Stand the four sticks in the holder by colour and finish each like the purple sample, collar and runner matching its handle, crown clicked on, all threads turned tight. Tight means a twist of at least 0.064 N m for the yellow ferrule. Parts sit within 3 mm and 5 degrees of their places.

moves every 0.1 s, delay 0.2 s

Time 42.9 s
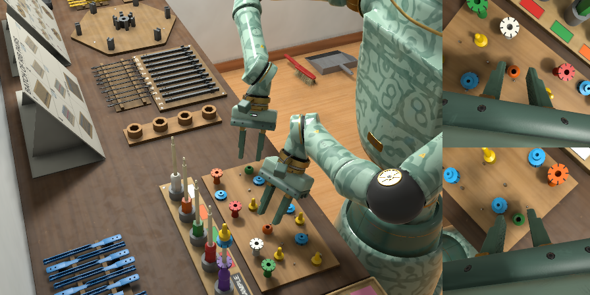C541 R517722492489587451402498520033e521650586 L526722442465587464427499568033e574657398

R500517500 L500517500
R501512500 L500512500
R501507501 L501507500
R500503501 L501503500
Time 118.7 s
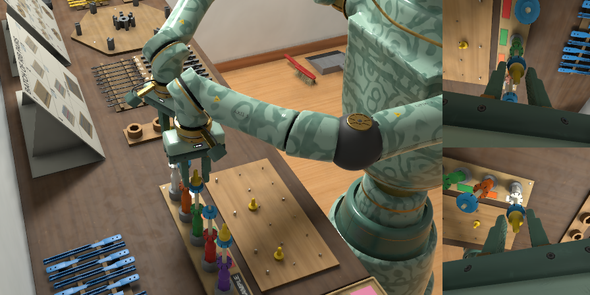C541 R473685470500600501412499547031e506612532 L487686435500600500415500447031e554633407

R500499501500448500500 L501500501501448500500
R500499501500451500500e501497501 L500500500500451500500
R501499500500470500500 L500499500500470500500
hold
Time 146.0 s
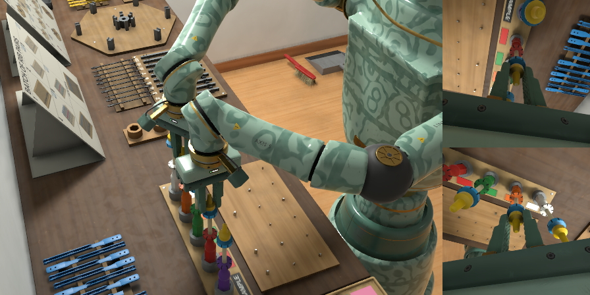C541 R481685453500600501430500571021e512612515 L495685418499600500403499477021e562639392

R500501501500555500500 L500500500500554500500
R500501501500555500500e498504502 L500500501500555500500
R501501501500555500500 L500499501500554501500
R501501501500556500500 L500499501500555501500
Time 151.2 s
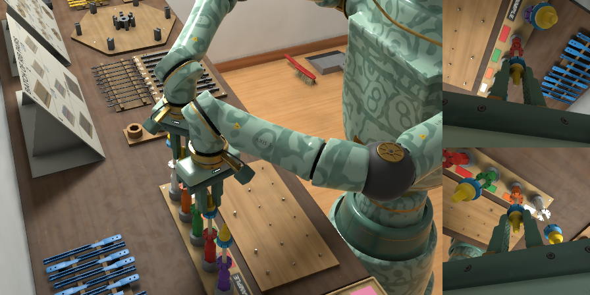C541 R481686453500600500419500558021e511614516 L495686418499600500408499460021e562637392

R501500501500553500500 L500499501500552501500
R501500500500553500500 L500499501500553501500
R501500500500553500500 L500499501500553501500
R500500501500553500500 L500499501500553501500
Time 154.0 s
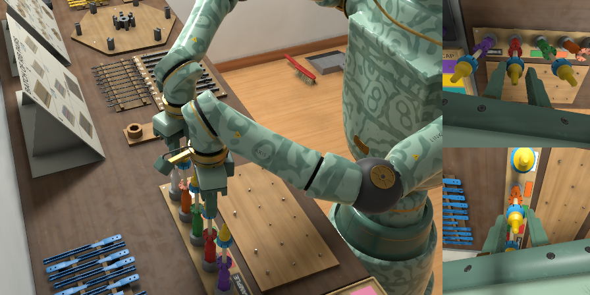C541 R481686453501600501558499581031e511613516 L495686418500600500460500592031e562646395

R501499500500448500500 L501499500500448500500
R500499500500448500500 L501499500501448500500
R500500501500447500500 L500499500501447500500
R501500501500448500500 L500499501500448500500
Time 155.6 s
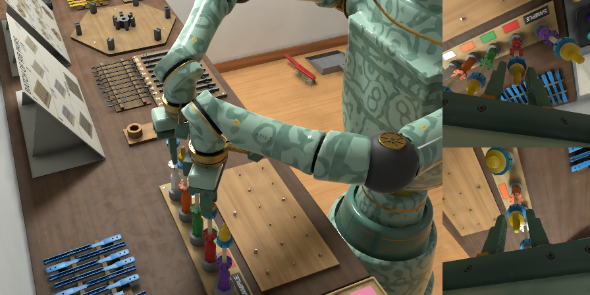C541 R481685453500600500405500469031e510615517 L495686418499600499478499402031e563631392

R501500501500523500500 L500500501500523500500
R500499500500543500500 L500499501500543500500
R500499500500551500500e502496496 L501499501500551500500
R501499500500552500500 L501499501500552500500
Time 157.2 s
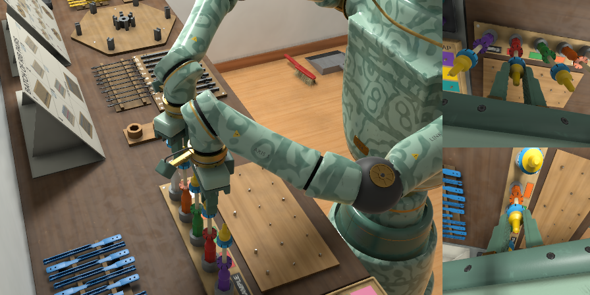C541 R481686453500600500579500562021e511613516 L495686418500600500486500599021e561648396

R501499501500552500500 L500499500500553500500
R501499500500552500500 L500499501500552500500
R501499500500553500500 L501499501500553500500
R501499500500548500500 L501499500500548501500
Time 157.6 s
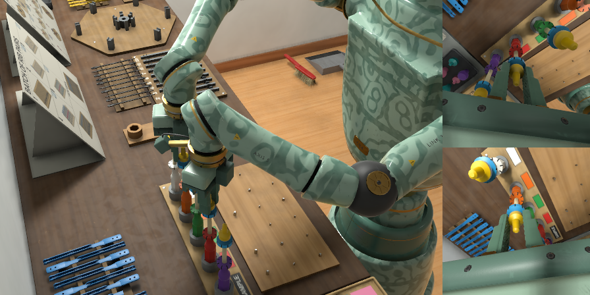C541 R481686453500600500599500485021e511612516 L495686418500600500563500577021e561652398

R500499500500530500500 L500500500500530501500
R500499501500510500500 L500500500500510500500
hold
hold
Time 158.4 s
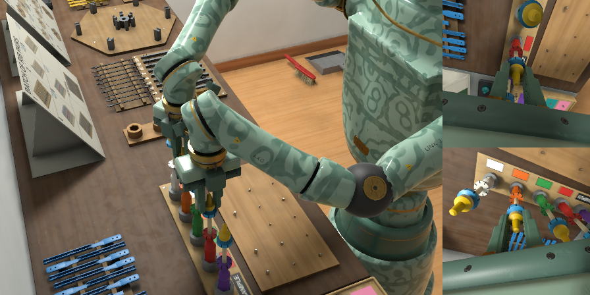C541 R481686453500600500583500444026e512612515 L495686418500600500590500543026e561655400

R500500501500448500500 L501499500500449500500
R500500500500448500500 L501499500500448500500
R501500500500448500500 L501500500500448500500
R501500500500447500500 L501499501500447500500
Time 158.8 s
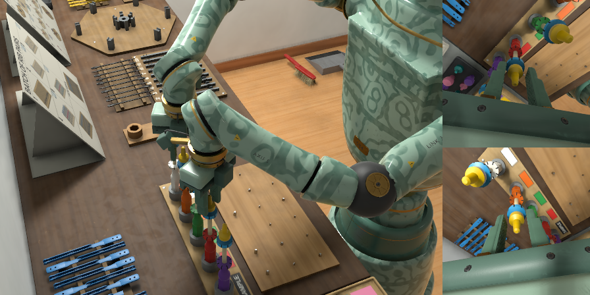C541 R481686453501600500599499513031e511613516 L495686418500600500540500592031e561651397

R501499501500447500500 L500499501500447500500
R500499501500448500500 L500499500500448500500
R500499500500447500500 L501499500501447500500
R501499500500447500500 L501500500501447500500
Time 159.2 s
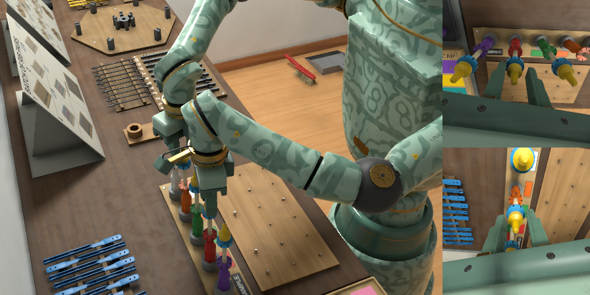C541 R481686453501600501559499581031e511614516 L495686418500600500461500592031e562646395

R501499500500447500500 L501500500500447500500
R500500501500447500500 L501499500500447500500
R500500500499447500500 L501499500500447500500
R501499500499447500500 L500499500500447500500
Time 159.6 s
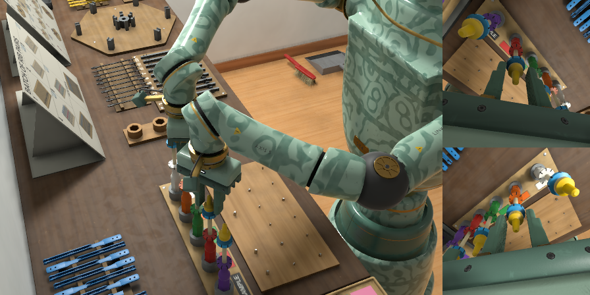C541 R481686453500600501481499598031e511614516 L495686418499600500406499534031e562641393

R501499500500447500500 L500499500500447500500
R500499500500447500500 L501499500500447500500
R501500500500447500500e501498499 L501499500501447500500
R501500501500447500500 L501499500501448500500
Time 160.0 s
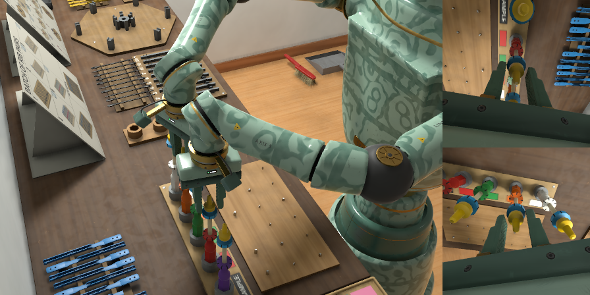C541 R481685453500600501416500554031e510615517 L495686418499600500411499455031e562636392

R501499500500447500500 L501499500500448500500
R500499500500451500500 L500500501500451500500
R500500501500470500500 L500500501500470500500
L501499500500490500500
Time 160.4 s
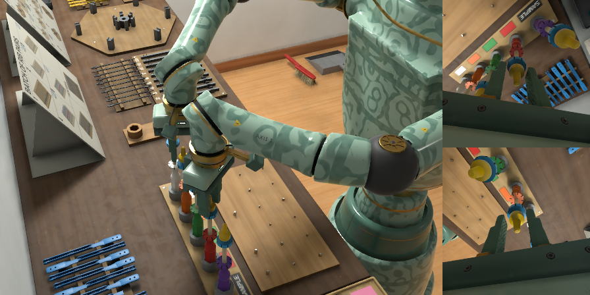C541 R481685453500600501403500477031e510615517 L495686418499600499470499405031e563631392

R501499500500499500500
hold
R501499500500504500484 L500499500500505500484
R500500500500523500500 L500499501500523500500
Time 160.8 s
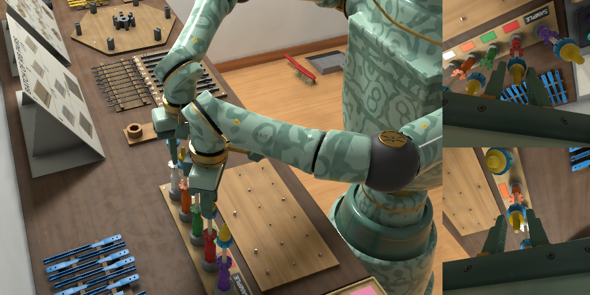C541 R481686453500600501405500469031e510615517 L495686418499600499479499402031e563630392

R500500500500543500500 L501499501500543500500
R501499501500551500500 L501500501500552500500
R501499501500552501500 L500500500500552500500
R500499501500553501493 L500499501500553500493
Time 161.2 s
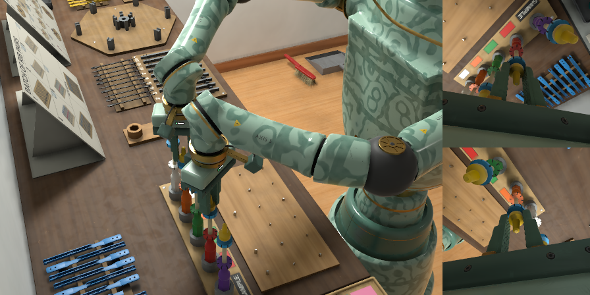C541 R481686453500600501403500522021e510615517 L495686418499600500431499428021e563634392

R500499500500553500504 L501499501500552500504
R500499500500553500500 L501499500500552500500
R501499501500552501500 L500499500500553500500
R501499501500553501500 L500500501500554501500
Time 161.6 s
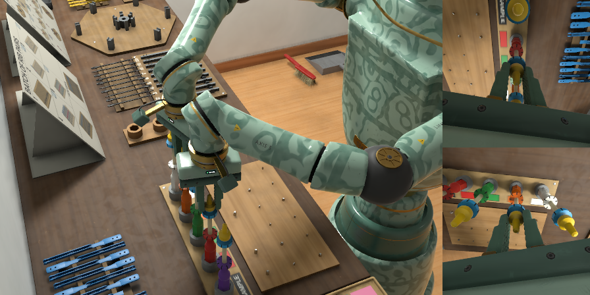C541 R481686453501600501450500586021e510615517 L495686418500600500400500500021e562639392

R500499501500553500500 L501500501499553501500
R500499500501553500500 L500499501499553501500
R501499500501553500500e503496495 L500499501500552501500
R501499501500553500500 L500499500500553501500
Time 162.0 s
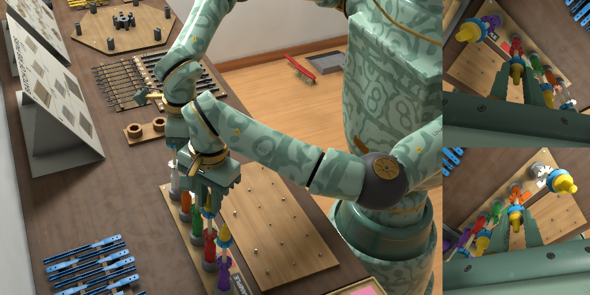C541 R481686453501600500528500596021e511614517 L495686418500600500432500574021e562644394

R501499501500553500500 L500499500500553501500
R501499501500553500500 L500499501500552500500
R501499501500552500500 L501499501500552500500
R500499500500553500500 L501499501500553500500
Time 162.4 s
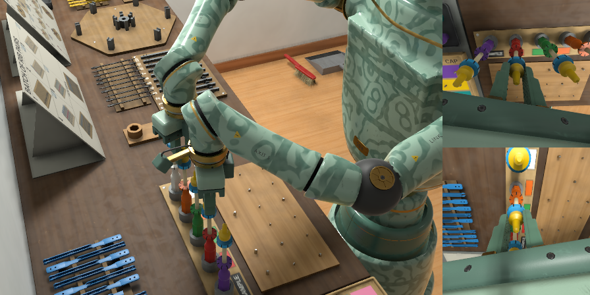C541 R481686453500600500589500545021e511613516 L495686418500600500507500600021e561649396

R500499500500553499500 L501499501500552500500e499513509
R501499500500552500500 L500499501500552500500
R501499501500549500500 L500500500500549500500
R501499501500531500500 L501500500500531500500
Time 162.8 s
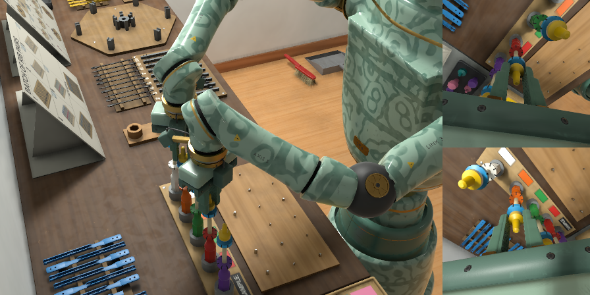C541 R481686453500600500594500466021e512612516 L495686418500600500577500564021e561654399

hold
hold
hold
R501499500500478500510 L500499500500478500510
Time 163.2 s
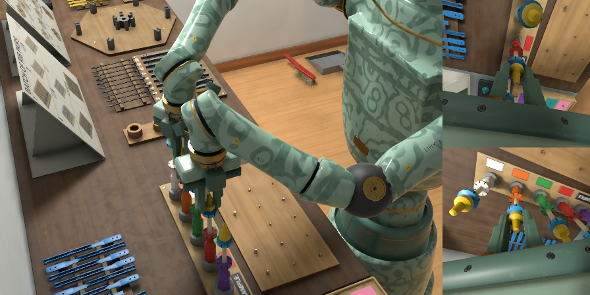C541 R481686453500600500581500442021e512612516 L495686418500600500591500540021e561655400

R501499500500455500500 L500499500500455500500
R501500501501447500500 L501499500500447500500
R500500501501448500500 L501499501500448501500
R500499500500448500500 L501499500500448501500
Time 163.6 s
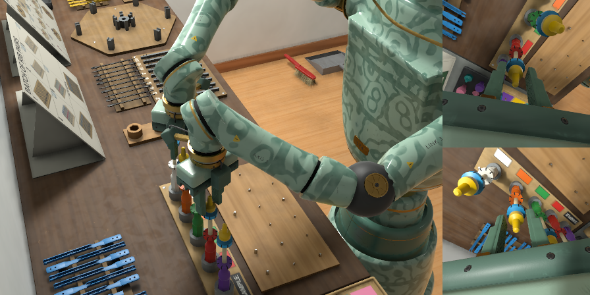C541 R481686453500600501600500493031e511612516 L495686418500600500557500582031e561652398

R501499500500447500500 L501500500501447500500
R501500500500447500500 L500499500501447500500
R501500500500448500500 L500499500500448500500e500492497
R500499501500447500500 L501499501500447500500
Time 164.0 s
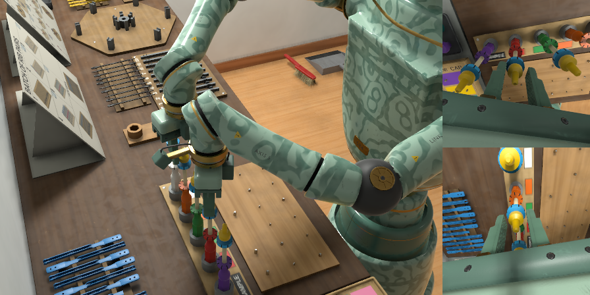C541 R481686453500600501574499567031e511613516 L495686418500600500480500598031e562647395

R500499501500447500500 L501500501500448500500
R501499500500447500500 L501499500501447500500
R501500500500448500500 L501499500501448500500
R500500500500447500500 L500499500500447500500
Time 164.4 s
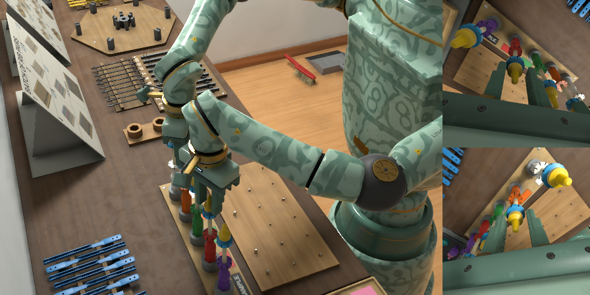C541 R481686453500600501502499600031e511614516 L495686418499600500415499552031e562643393

R500499500500448500500 L500499500500448500500
R501499500500447500500 L501499500500447500500
R501499500500447500500 L501499500500447500500
R500500501500447500500 L501500500501447500500
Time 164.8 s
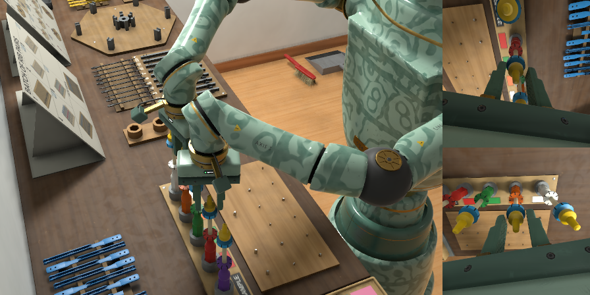C541 R481686453500600501429499570031e510615516 L495686418499600500403499474031e562638392

R500500501500447500500 L501500500501448500500
R501500500500447500500 L501499500500448499500
R501499500500451500500 L501499500500451499500
R501499500500470500500 L500499500500470500500
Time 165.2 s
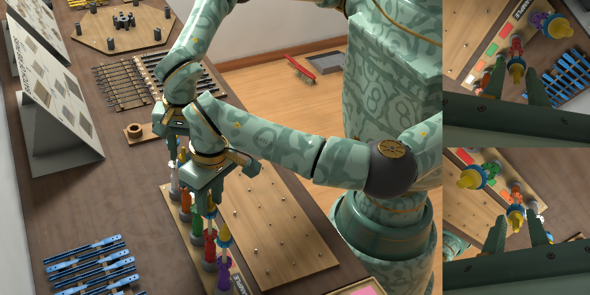C541 R481686453500600501400500495031e510615517 L495686418499600500453499412031e562633392

hold
L501499500500499500500
hold
hold
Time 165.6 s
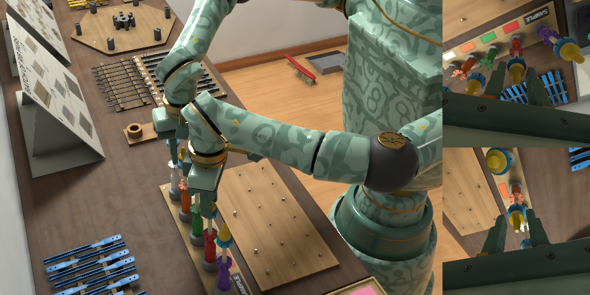C541 R481686453499600501405500469031e510615517 L495686417500600499478499402031e562631392

R500499500500523500484 L500499501500523500484
R500499500500545500500e502498499 L500499501500545500500
R501500501499552500500 L501500501500552500500
R501500501499553500500 L501500500500553501500
R501500501500553500500 L500500501500554500500
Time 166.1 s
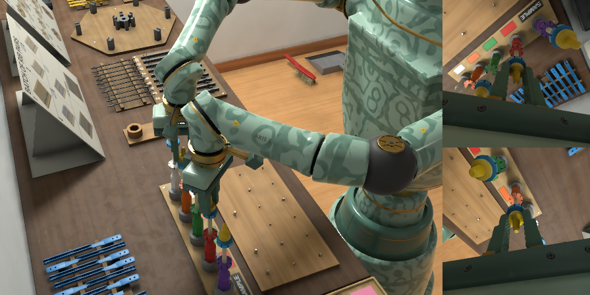C541 R481685453500600501401500512021e510615517 L495686418500600500439500421021e562634392

R500500500500553500493 L500500500500553500493
R500500500500553500504 L500499500500552500504
R501500500500553500500 L500499501500553501500
R501500500500552500500e502496497 L500499501500553501500
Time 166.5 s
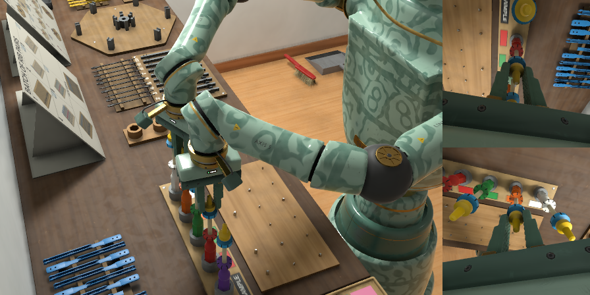C541 R481686453500600501441500581021e510615517 L495686417500600500400500491021e562640393

R500499501500553500500 L500499501500553501500
R500499501500553500500 L500499501500553501500
R500499500500552500500 L500499501500552501500
R501499500500553500500 L500499501500553501500
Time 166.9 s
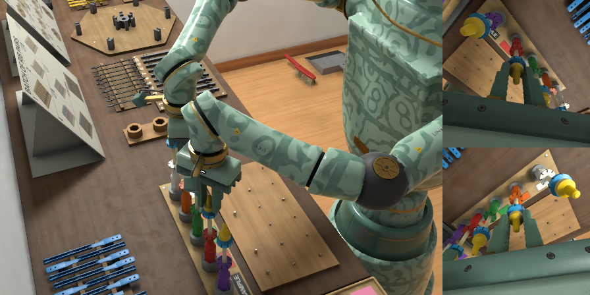C541 R481686453500600501518499598021e511613516 L495686417500600500425500566021e562644394

R501499501500553500500 L500500501500552500500
R501499501500554500500 L500500501500553500500
R500499501500553500500 L501499501500553501500
R500499500500552500500 L501499500501552500500
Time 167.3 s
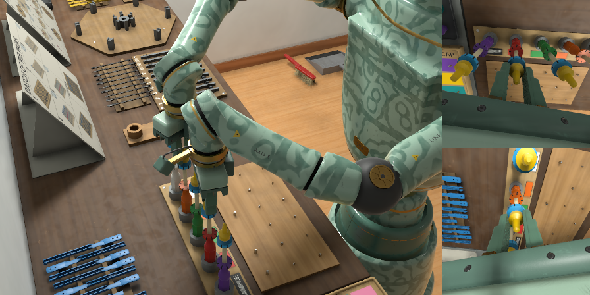C541 R481686453500600500585499553021e511613516 L495686418500600499497501600021e561649396

R501499500500552500500 L500499500500552500500
R501499500500552500500 L500499501500552500500
R501499500500549500500 L501499501500549500500
R500499500500530500500 L501500500500530501500
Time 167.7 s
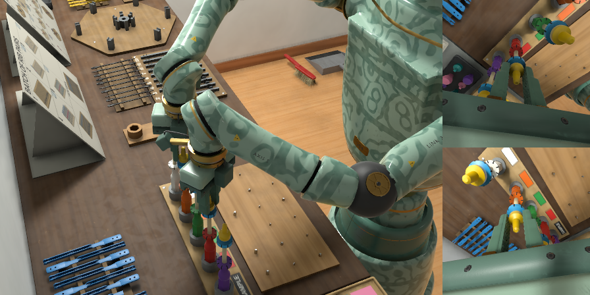C541 R481686453500600500597500475021e512612516 L495686418500600500571500571021e561653399

R500499501500510500500
R501499501 L500499500500501500500
hold
hold
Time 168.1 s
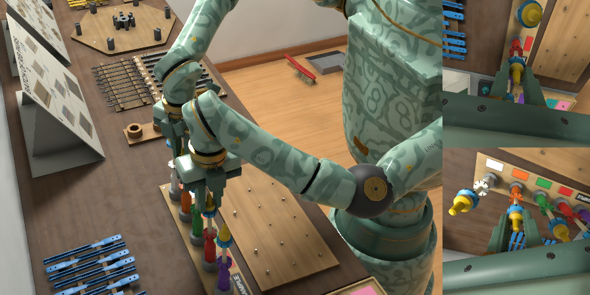C541 R481686453500600500581500442021e512612516 L495686418500600500591500540021e561655400

R501499500500477500510 L501499500500477501510e501498498
R501499500500455500500 L501499500500455500500
R500500501500448500500 L501499500500448500500
R500500501500447501500 L500500501500447500500
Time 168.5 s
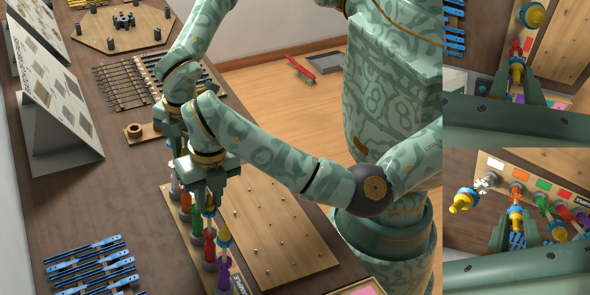C541 R481685453501600500593499463031e512612516 L495686418500600500579500561031e561653399

R501500500500447501500 L500500500500448500500
R501499500501447500500 L501499500500448500500
R500499500501448500500 L501499500500447500500
R501500500500448500500 L501500500500448500500
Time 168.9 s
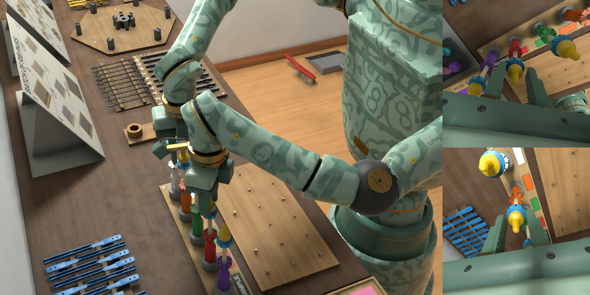C541 R481686453500600500590500543031e511613516 L495686418500600500510500600031e561648396

R500500500500448500500 L501499501500448500500
R500499500500448500500 L501499501500448500500
R501499500500447500500 L500499500501448500500
R501499501500447500500 L500499500501447500500
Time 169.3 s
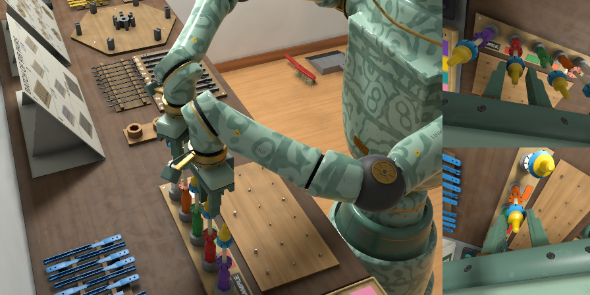C541 R481686453500600501531499595031e511614516 L495686418500600500434500575031e562643394

R500499501500447500500 L501499500500447500500e501493497
R500500501500448500500 L501499500500448500500
R501500500500448500500 L501500500500448500500
R501499500500448500500 L500499500500448500500
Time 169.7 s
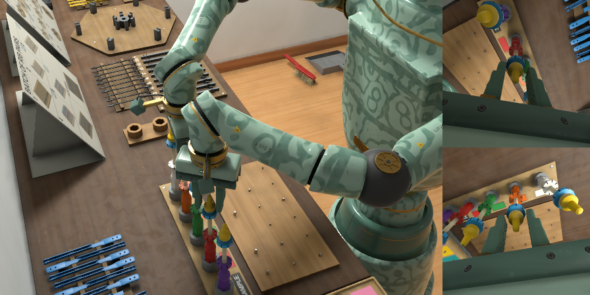C541 R481686453500600501452499588031e510614517 L495686418499600500400499504031e562639392

R501499500500447500500 L501499500500447500500
R500500500500447500500 L501499500500447500500
R500500500500448500500 L501499500500448500500
R501499500500451499500 L501500500501451500500
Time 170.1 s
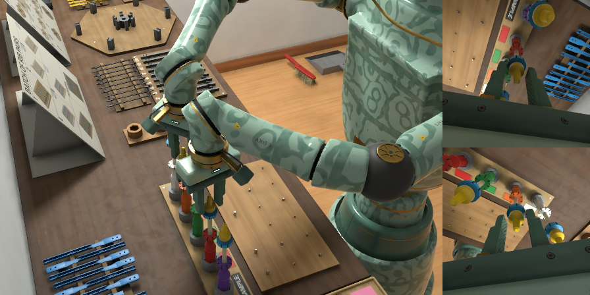C541 R481686453499600501403499525031e510615517 L495686418499600499429499430031e563634392

R501499501500469499500 L500499500501470500500
L500499501500490500500
hold
hold
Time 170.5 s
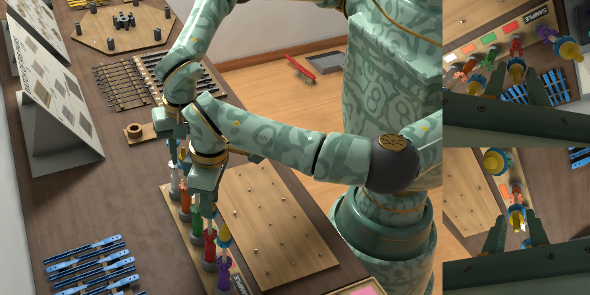C541 R481686453500600501405500469031e510615517 L495686417499600500478500402031e562631392

R501499500500523501484 L501499500500523500484
R501499500500545501500 L501499500500545500500
R500499500500552500500e502497497 L501500500500552500500
R500499500500552500500 L500500500500552500500
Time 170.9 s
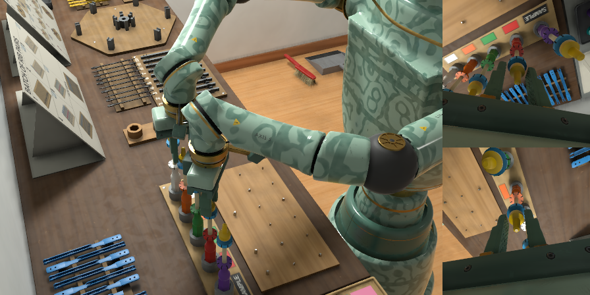C541 R481686453500600501400500493021e510615517 L495685418499600500455499411021e563634392

R500499500500554500494 L500500501500554500500
R500499501500553501500 L500499501500552500494
R501499501500552501500 L501499501500552501500
R500499501500552501500 L501500501500553501500
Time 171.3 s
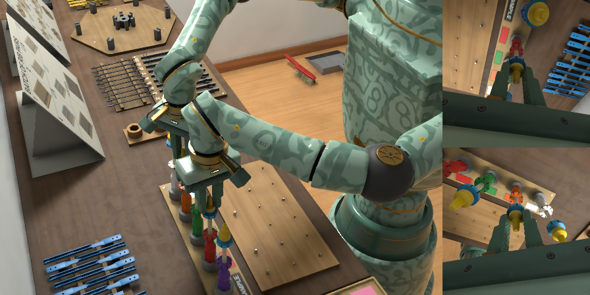C541 R481686453501600501427500568021e511614516 L495686418500600500404500471021e562639392

R500499500500553500500 L500499500500553501500
R500499500500552500500 L500499500500552501500
R501500501500553500500 L500499501500553501500
R501499501500553500500 L500499501500552501500
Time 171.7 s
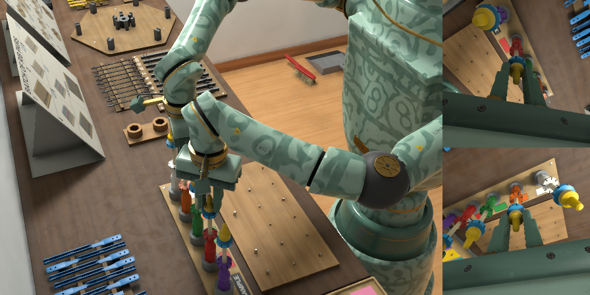C541 R481686453501600500499500600021e511614516 L495686417500600501413500550021e562643394

R500499501500552500500 L500499501500552501500
R500499500501553500500 L500499501500553501500
R501499500501553500500 L500499501500553501500
R501499500500553500500 L500499501500553501500
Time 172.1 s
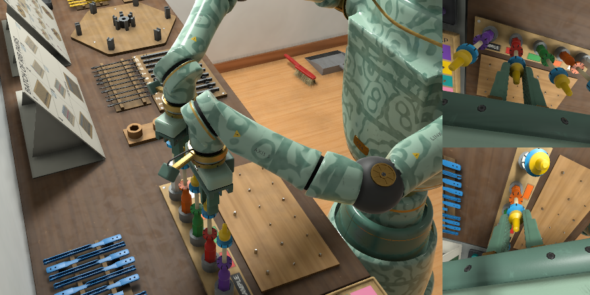C541 R481686453500600500571500570021e511614516 L495686417500600500477500597021e562648396

R501499501500553500500 L501500501500553500500
R501499501500552500500 L501500500500552500500
R501499500500553500500e503495498 L500499500500553500500
R501499500500549500500 L500499500500549500500
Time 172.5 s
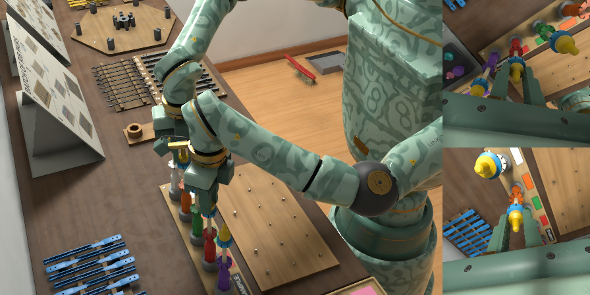C541 R481686453500600500600500496021e511613516 L495686418500600500555500583021e561652398

R501499501500530500500 L501499501499529501500
L501499501499509501500
L500499500
R501499500500500500500
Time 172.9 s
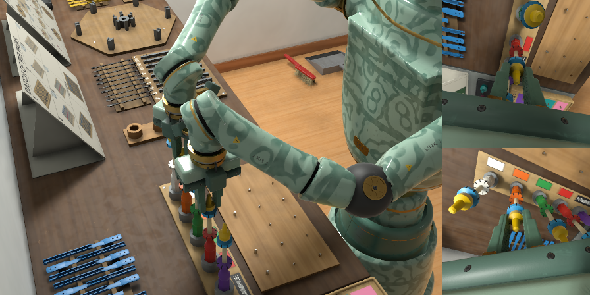C541 R481686453500600500581500442021e512612516 L495686418500600500591500541021e561655400

hold
R501499500500496500510 L501499500500496501510
R500499500500478500500 L501499500500478501500
R500500500500459500500 L500500500500459500500
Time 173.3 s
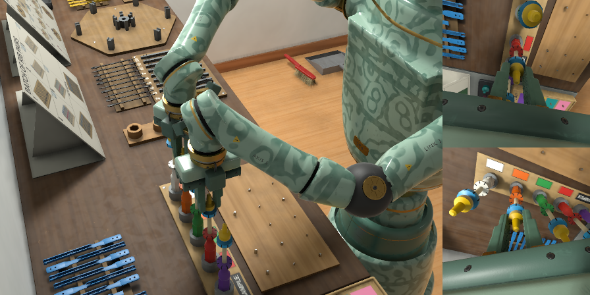C541 R481686453500600500582500443021e512612516 L495686418500600500591500541022e561655400

R501500501500451500500 L500500500500451500500
R501499501500450500500 L501500500500450500500e502493495
R501499500500449500500 L501499501500449500500
R500500500500449500500 L501499501500450500500
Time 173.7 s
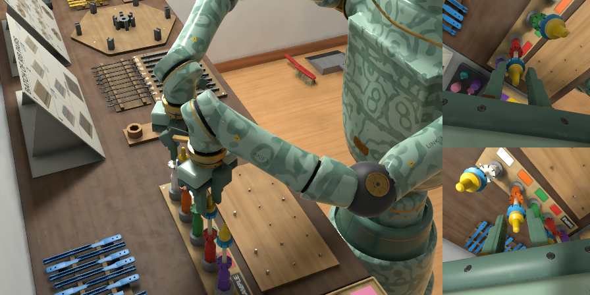C541 R481686453500600500600500500031e511613516 L495686417500600500550500586031e561651397

R500500500500449500500 L501499500500449500500
R501499500500454500500 L500499500501453500500
R501499501500472501500 L500499500501472501500
R500499501500490501500 L501499500500491500500
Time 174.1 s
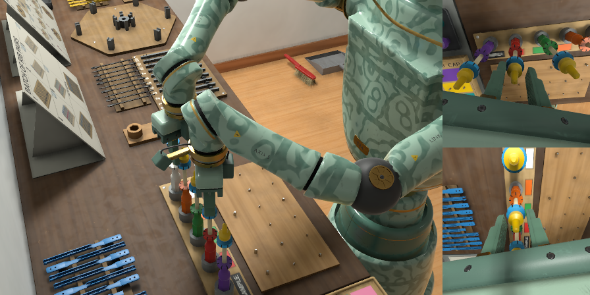C541 R481686453501600501571499570031e511614516 L495686418500600500475500597031e562646395

R500499500
hold
hold
hold
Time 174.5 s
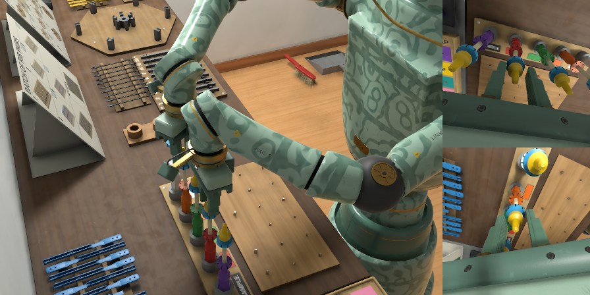C541 R481686453500600501558499582031e511613516 L495686417500600500459500591031e562646395

R501499500500517500484 L501500501500516500484
R501499500500533500500 L500500501500533500500
R500499500500538500500 L500500501500539501500
R500500501500538500500 L501500501500538501500
